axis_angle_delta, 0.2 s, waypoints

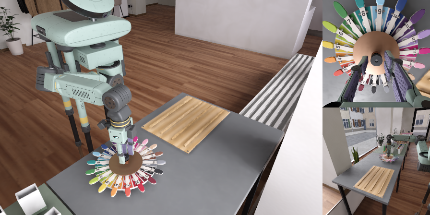R 675 -228 87, 0 0 -100, -51 86 0, 38. Base. Camera 1204 -535 690, -61 57 -55, 68 73 -1

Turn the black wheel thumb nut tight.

position: 0.0 0.0 1.1; gripper: 6.0
base: 0.0 0.0 0.0
